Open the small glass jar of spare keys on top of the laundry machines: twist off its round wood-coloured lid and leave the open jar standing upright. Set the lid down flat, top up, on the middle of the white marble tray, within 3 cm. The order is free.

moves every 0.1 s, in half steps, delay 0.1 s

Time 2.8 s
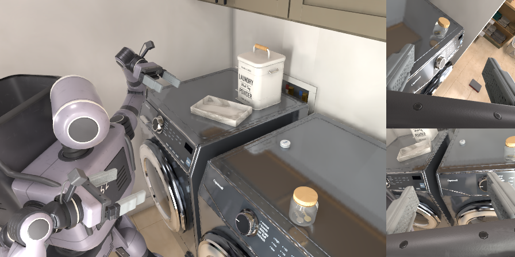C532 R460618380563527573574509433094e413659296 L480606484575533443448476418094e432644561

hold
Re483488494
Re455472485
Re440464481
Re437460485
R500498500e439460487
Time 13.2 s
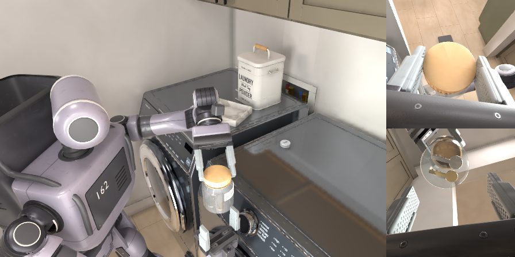C532 R511657387500400500419500441094e448694356 L511624385507558419400500492067e501639485

R499486508
R498470514
R496456516
R496450516
R497450512
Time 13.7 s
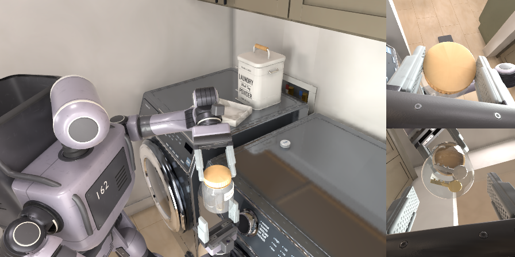C532 R510651390500400500419500441094e448693355 L511624385507558419400500492067e501639485

R499454506
R500460502
R500468500
R500484500
R500494500
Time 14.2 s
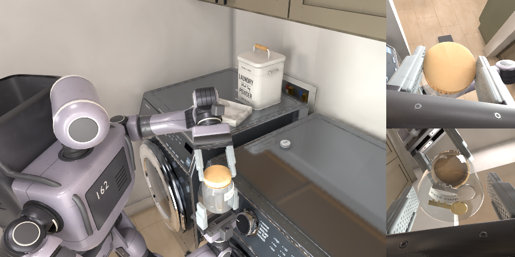C532 R510640391500400500419500442094e449691352 L511624385507558419400500492067e501639485

R500500500
R500500500500500500460
R500500500500500500460
R500498500500498500460
hold
R500500500500500500500
R500500500500500500460
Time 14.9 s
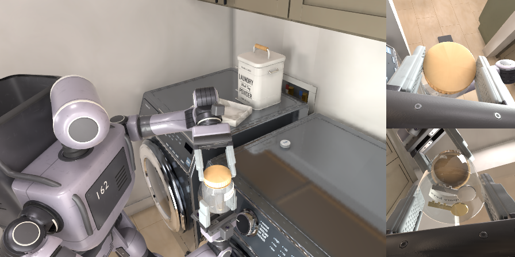C532 R510640391500400500419500441078e449691352 L511624385507558419400500492067e501639485

R500500500500500500490
R500500500500500500490
R498500500500500500490
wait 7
R500500500500524500500e500498500 L500500500500498500500
R500502500500550500500 L502500500500494500500
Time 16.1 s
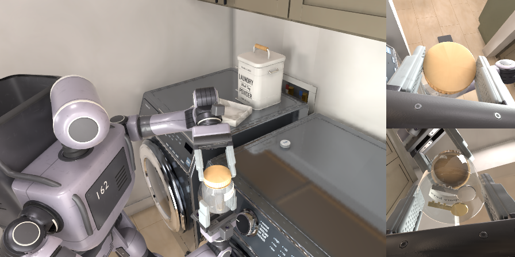C532 R510640391500400500419500442078e449691351 L511624385506558419400500492067e501639485

R500502500500582502500 L502498500500488500500
R500502502498604502500 L502498502500484500500
R500502502498612502500 L502498502500482498500
R500504502498612502500 L502498500500486498500
R500504500498612504500e491516511 L502498500500488498500
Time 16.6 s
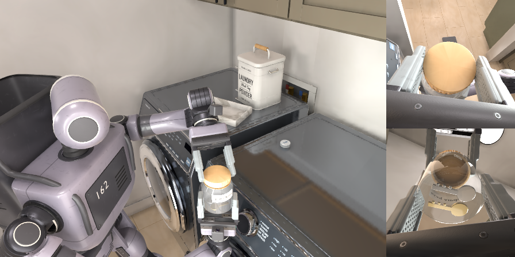C532 R510640391499400500405501530078e447695356 L511624385514558420402499482067e500638486

R500504500498612504500 L502498500500488498500
R500504502498610504500 L502496500500488496500
R500504502500610504500 L502496502500488496500
R500504502500610504500 L502496500500488496500
R502504500500612504500 L502496500498488496500
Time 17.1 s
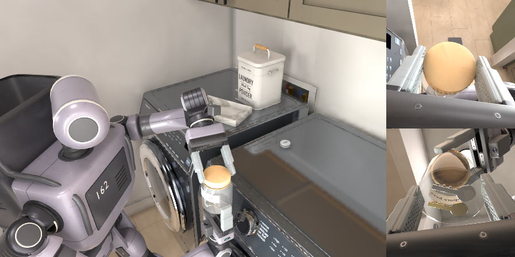C532 R510640391499400500466500594078e445698360 L511624386521559422404498472067e500636486

R500506500500610504500 L502496500498490496500
R500506500500610504500e488514521 L502496500498490496500
R500506500500612504500 L502496500498488496500
R500506500500610504500 L502496500498488496500
R500506502502612504500 L502496500498488496500
